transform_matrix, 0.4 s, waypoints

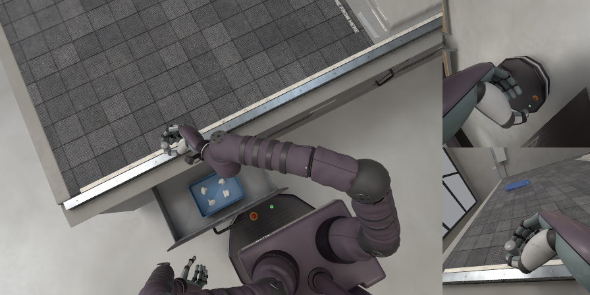R 625 273 439, 21 75 -63, 96 -27 0, 19, tips 15 25 139, 22 59 141, 4 59 140, -12 54 136, -27 57 121. L 199 402 110, 43 -55 -71, 83 -8 56, 34, tips 15 -17 139, 21 -67 141, 4 -67 141, -12 -67 136, -27 -70 121. Camera 378 190 1374, 17 -8 -98, -45 -89 0
right matrix: 0.168 0.964 0.208 0.625 0.610 -0.268 0.746 0.273 0.775 0.001 -0.633 0.439; gripper: 0.019; thumb: 0.015 0.025 0.139; index: 0.022 0.059 0.141; middle: 0.004 0.059 0.140; ring: -0.012 0.054 0.136; little: -0.027 0.057 0.121
left matrix: 0.363 0.826 0.431 0.199 0.830 -0.077 -0.553 0.402 -0.424 0.558 -0.713 0.110; gripper: 0.034; thumb: 0.015 -0.017 0.139; index: 0.021 -0.067 0.141; middle: 0.004 -0.067 0.141; ring: -0.012 -0.067 0.136; little: -0.027 -0.070 0.121

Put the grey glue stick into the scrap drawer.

right matrix: 0.013 1.000 0.002 0.486 0.638 -0.010 0.770 0.360 0.770 -0.008 -0.638 0.424; gripper: 0.005; thumb: 0.016 0.037 0.137; index: 0.020 0.051 0.137; middle: 0.004 0.054 0.138; ring: -0.013 0.054 0.136; little: -0.027 0.058 0.121
left matrix: 0.363 0.826 0.431 0.199 0.830 -0.076 -0.552 0.402 -0.423 0.559 -0.713 0.110
